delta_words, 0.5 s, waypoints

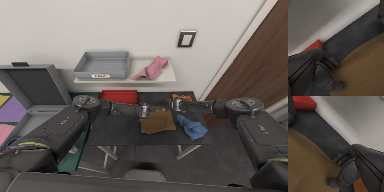R 161 689 442, -7 100 1, -15 -2 99, 40, tips 12 13 104, 18 65 105, 3 65 105, -10 65 102, -24 67 92. L 3 690 413, 7 100 4, 22 2 -98, 40, tips 12 -13 104, 18 -66 105, 3 -66 105, -11 -66 102, -23 -68 92. Base. Camera 708, 0 78 63, 100 0 0

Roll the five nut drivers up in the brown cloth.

R down 8 tipaway 0 close 1t500501500i500499500m500499500r500500500l500499500 L down 8 open 1t501499500i500501500m500501500r500501500l500501500 B501500500
